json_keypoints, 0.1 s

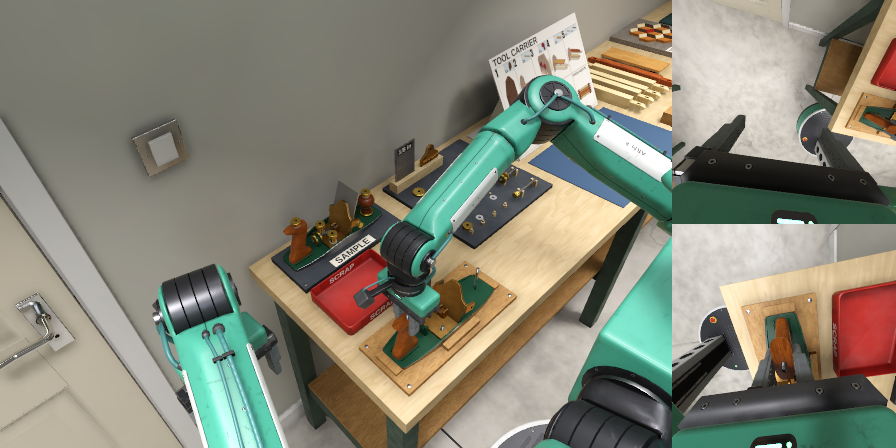R 438 194 100, 0 -1 -100, 100 -7 0, 24. L 463 528 260, 0 0 -100, 0 -100 0, 110. Base. Camera 90 627 894, 56 -46 -69, -69 -72 -9
{"right": {"points": [437.3, 194.6, 220.2, 415.6, 195.5, 100.1, 459.8, 192.5, 100.3]}, "left": {"points": [463.3, 527.8, 379.6, 463.1, 462.6, 259.6, 463.0, 592.6, 259.5]}, "base": [0.0, 0.0, 0.000]}

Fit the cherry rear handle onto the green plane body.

{"right": {"points": [437.6, 195.2, 219.2, 408.8, 196.4, 99.1, 467.0, 192.4, 99.3]}, "left": {"points": [463.3, 527.6, 379.5, 463.2, 462.6, 259.5, 463.1, 592.6, 259.5]}, "base": [-0.1, 0.1, 0.000]}
